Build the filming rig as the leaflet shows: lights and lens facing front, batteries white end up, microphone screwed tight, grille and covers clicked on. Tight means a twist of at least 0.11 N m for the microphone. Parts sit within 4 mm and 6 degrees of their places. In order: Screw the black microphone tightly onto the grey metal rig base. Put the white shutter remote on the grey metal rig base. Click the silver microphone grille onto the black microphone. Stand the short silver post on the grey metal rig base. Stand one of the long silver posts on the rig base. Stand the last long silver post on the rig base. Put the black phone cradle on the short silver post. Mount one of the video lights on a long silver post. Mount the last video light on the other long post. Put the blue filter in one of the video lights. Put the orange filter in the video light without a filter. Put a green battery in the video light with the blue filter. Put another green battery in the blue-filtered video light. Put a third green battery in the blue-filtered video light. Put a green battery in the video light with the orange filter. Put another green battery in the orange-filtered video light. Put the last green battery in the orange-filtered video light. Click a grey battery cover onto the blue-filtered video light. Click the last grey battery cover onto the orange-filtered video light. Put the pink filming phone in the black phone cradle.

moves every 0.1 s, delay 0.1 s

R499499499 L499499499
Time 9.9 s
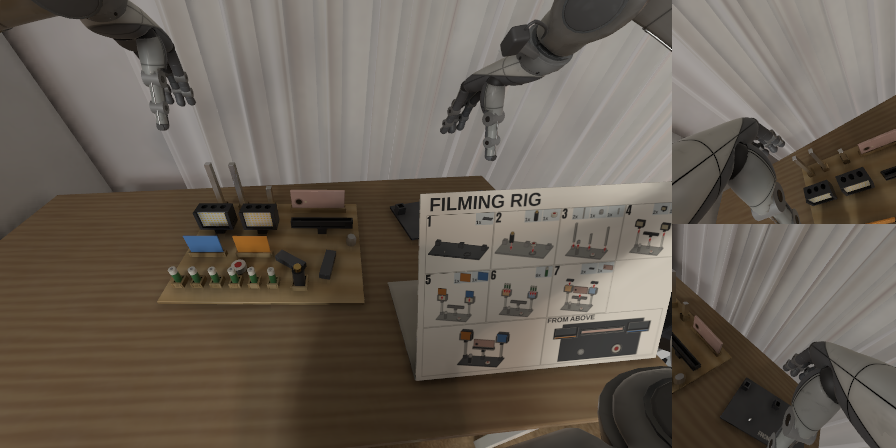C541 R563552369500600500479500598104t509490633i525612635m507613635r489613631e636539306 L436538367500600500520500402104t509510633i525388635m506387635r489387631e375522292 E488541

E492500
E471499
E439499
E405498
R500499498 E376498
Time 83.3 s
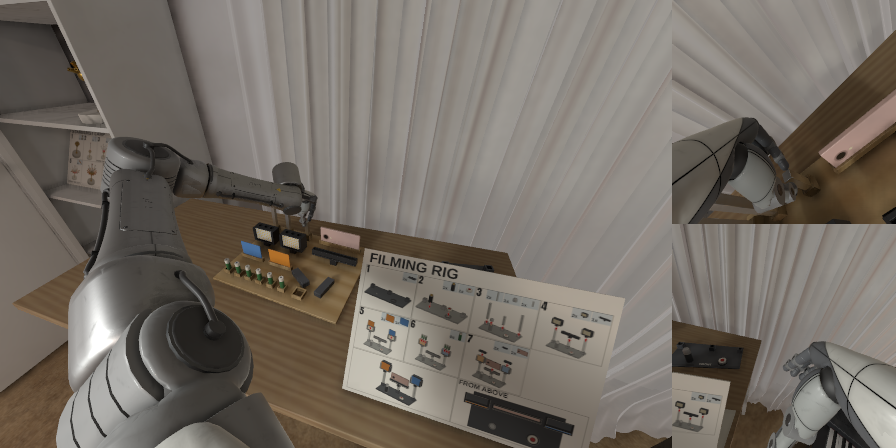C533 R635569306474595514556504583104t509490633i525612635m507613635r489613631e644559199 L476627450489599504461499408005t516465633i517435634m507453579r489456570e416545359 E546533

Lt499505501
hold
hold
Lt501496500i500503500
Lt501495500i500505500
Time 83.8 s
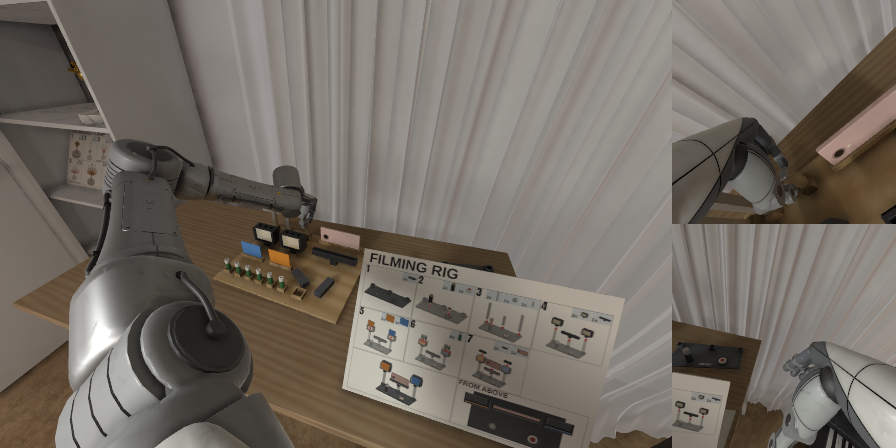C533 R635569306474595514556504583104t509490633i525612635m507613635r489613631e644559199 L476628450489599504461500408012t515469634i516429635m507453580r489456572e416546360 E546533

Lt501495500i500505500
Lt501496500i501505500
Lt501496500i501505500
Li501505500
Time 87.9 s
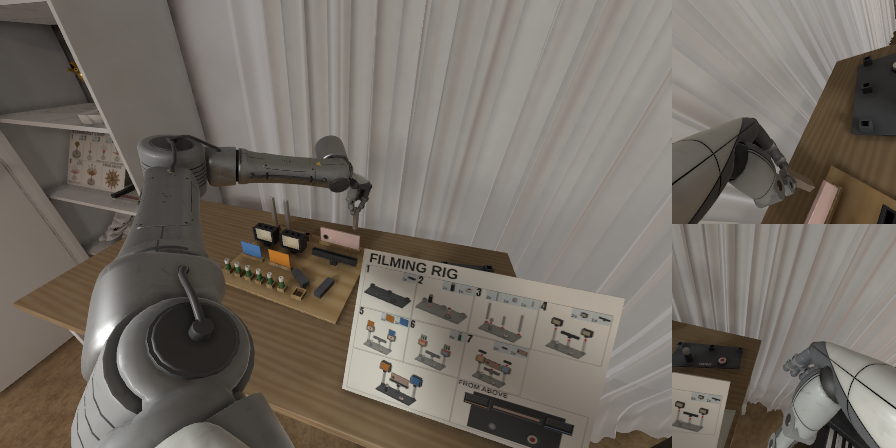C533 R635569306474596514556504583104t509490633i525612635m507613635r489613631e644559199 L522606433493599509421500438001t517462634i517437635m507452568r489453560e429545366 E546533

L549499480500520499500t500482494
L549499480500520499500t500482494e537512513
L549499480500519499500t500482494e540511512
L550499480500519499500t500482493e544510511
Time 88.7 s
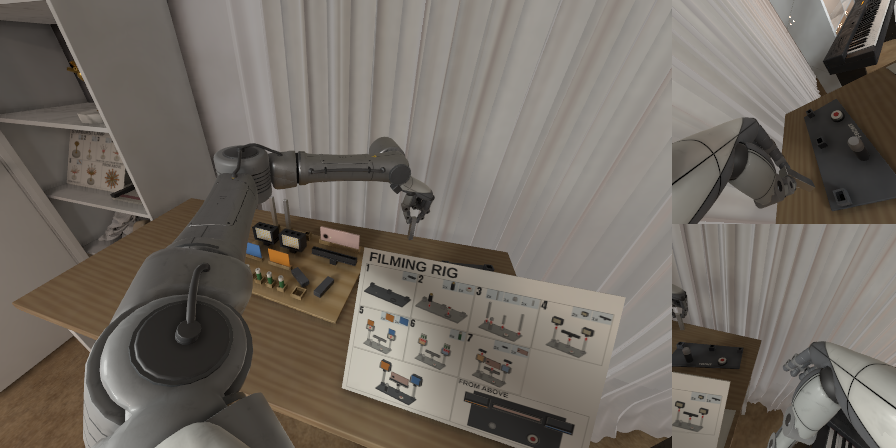C533 R635568306474596514556504583104t509490633i525612635m507613635r489613631e644559199 L567605417500599511400501493001t517462634i517437635m507452568r489453560e463553375 E546533

L550507479500515500500t500482494
L545518482501512499500t500482493
L532527486501508499500t500482493
L516529492t500482493e523516496
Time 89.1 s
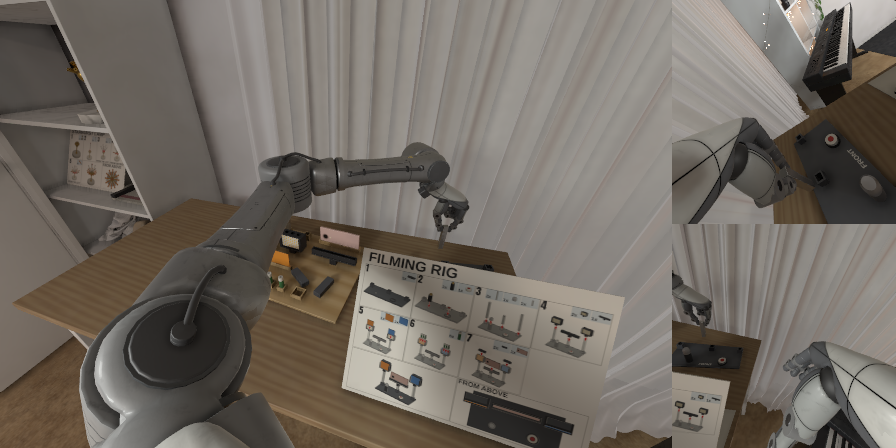C533 R634568306474596514556504583104t509490633i525612635m507613635r489613631e644559199 L587611409503599510401501514001t517462634i517437635m507452568r489453560e480560375 E546533

L505523496t500482494e513513497
L500514498t500482494
L499508498t500482494
L500503498t500482493
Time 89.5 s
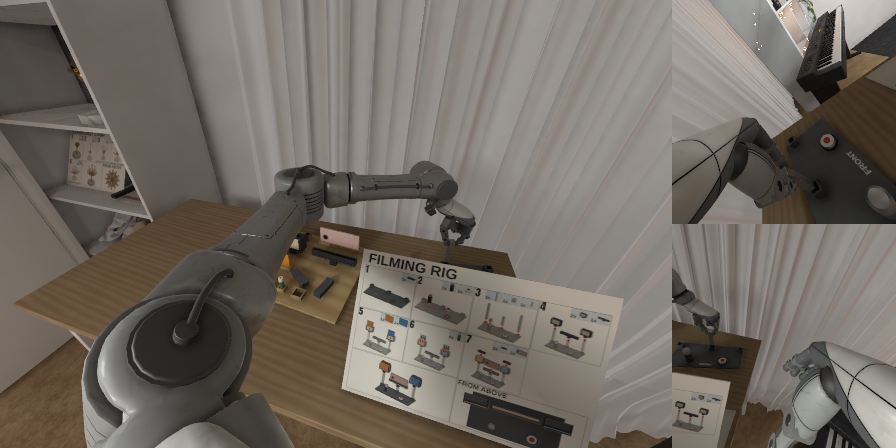C533 R634569306474596514556504583104t509490633i525612635m507613635r489613631e644559199 L590620408503599510401502515001t517462634i517437635m507452568r489453560e482563374 E546533

Lt500482493
Lt500482493
Lt500482494
Lt500482494
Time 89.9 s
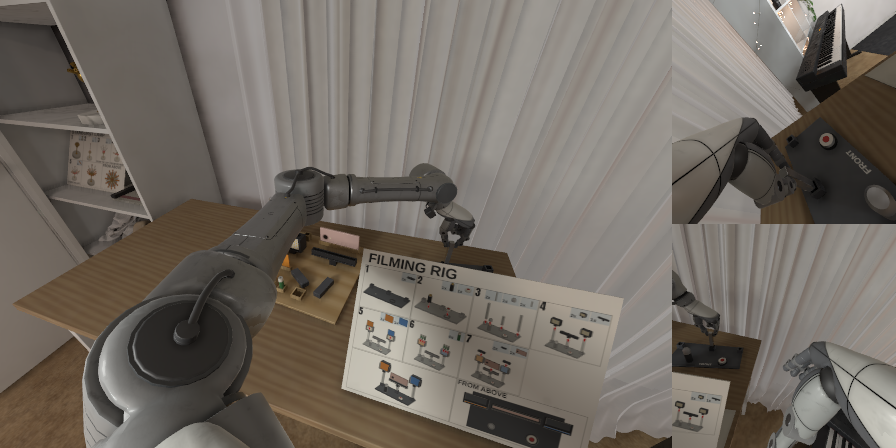C533 R634569306474595514556504583104t509490633i525612635m507613635r489613631e644559199 L590621408503599511401502515001t517462634i517437635m507452568r489453560e482563374 E546533

L499499498t500482494
L498499498t500482493
Lt500482493
L499498498t500482493
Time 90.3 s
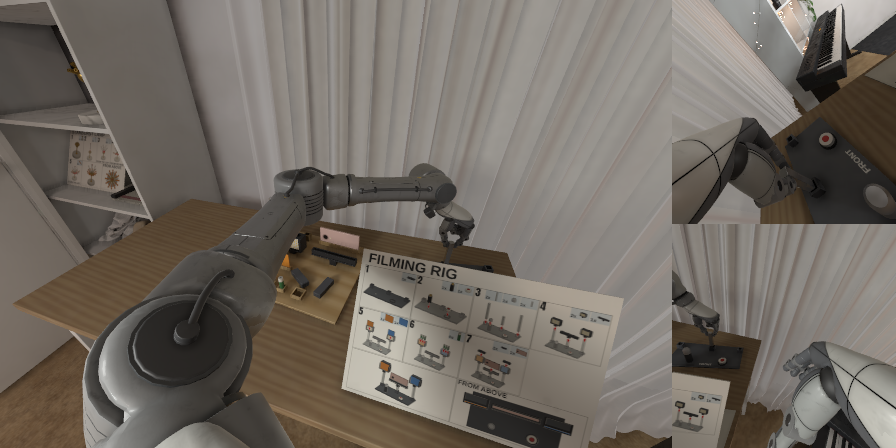C533 R634569306474595514556504583104t509490633i525612635m507613635r489613631e644559199 L589621408503599511401502515001t517462634i517437635m507452568r489453560e481563374 E546533

Lt500482494
Lt500482494
Lt500482494
L500500497t500482493
L500502497500500499500t500482493
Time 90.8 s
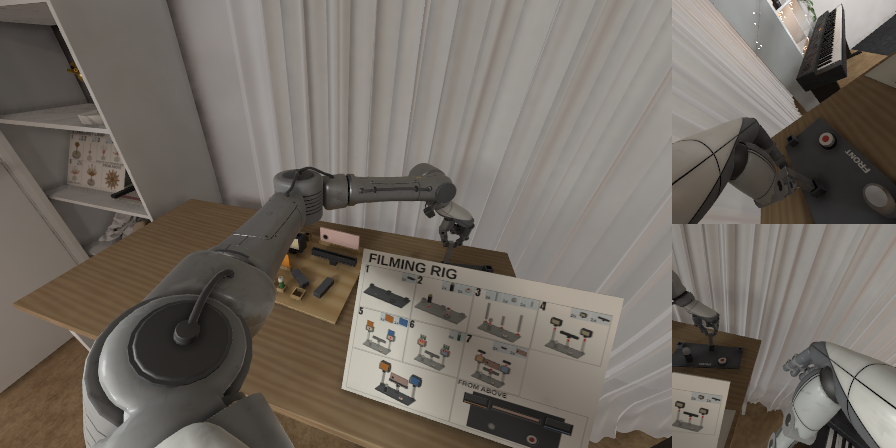C533 R634569306474595514556504583104t509490633i525612635m507613635r489613631e644559199 L589621408503599511401502515001t517462634i517437635m507452568r489453560e481563374 E546533

L500503497t500482493
L499504498t500482494
L499504498t500482494
L499505498t500482494
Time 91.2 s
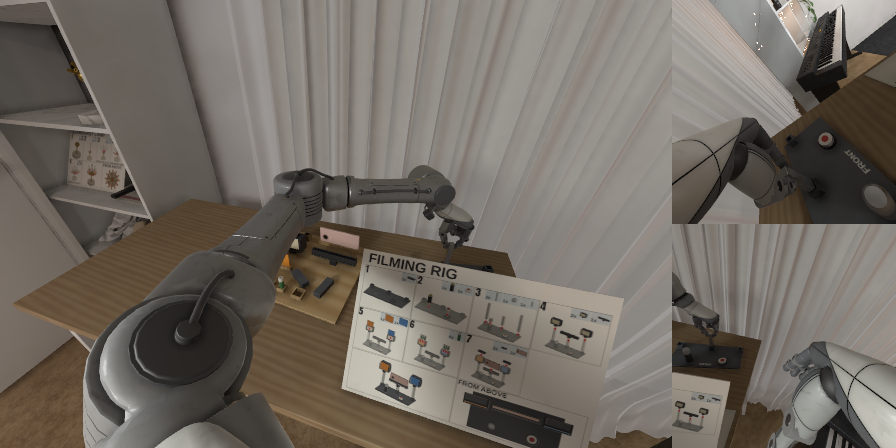C533 R634569306474595514556504583104t509490633i525612635m507613635r489613631e644559199 L589622408504599510401503515001t517462634i517437635m507452568r489453560e481564374 E546533

L500504498t500482493
L500504498t500482493
L500504498t500482493
L499505498t500482494
